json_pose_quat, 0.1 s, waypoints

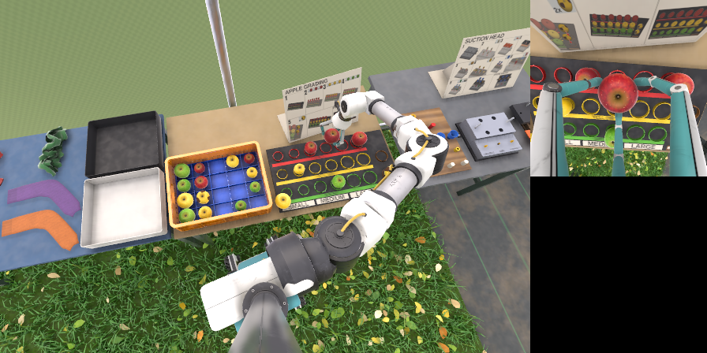R 493 -583 142, 10 -1 -99, -61 -79 -5, 67, tips 0 -40 198, 33 20 199, -36 21 199. Base. Camera 28 -35 1253, 33 -13 -93, -39 -92 -1
{"arm": {"position": [0.493, -0.583, 0.142], "rotation": [0.010, -0.946, 0.321, -0.051], "gripper": 0.067, "thumb": [0.000, -0.040, 0.198], "index": [0.033, 0.020, 0.199], "middle": [-0.036, 0.021, 0.199]}, "base": [0.000, 0.000, 0.000]}

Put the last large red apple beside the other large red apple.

{"arm": {"position": [0.481, -0.642, 0.122], "rotation": [0.009, -0.932, 0.357, -0.052], "gripper": 0.053, "thumb": [0.000, -0.014, 0.193], "index": [0.002, 0.001, 0.189], "middle": [-0.001, -0.002, 0.189]}}
